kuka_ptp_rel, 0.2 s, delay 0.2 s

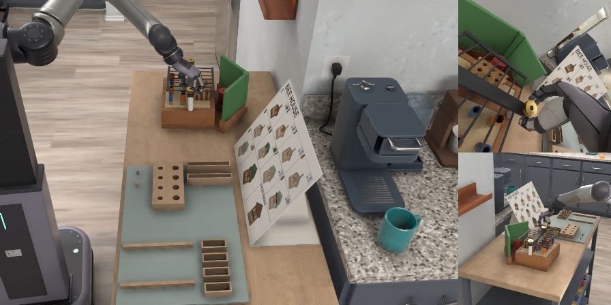R joints 117 25 -84 116 97 -32 -36, 83 -603 976, 1 1 -100, -45 -89 -1, 34, tips 12 16 105, 20 62 106, 5 63 105, -8 34 54. Torso joints 795. Base. Camera -1289 -402 1897, 74 -19 -65, -19 -98 6

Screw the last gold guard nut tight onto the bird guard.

PTP_REL {A1 1.82, A2 6.35, A3 -2.96, A4 -3.22, A5 0.21, A6 -14.34, A7 -19.50}
GRIP(8.7)
SET_thumb({thumb_x 0.1, thumb_y 1.7, thumb_z 0.0})
SET_index({index_x 0.1, index_y -4.3, index_z 0.1})
SET_middle({middle_x -0.3, middle_y -2.1, middle_z 1.0})
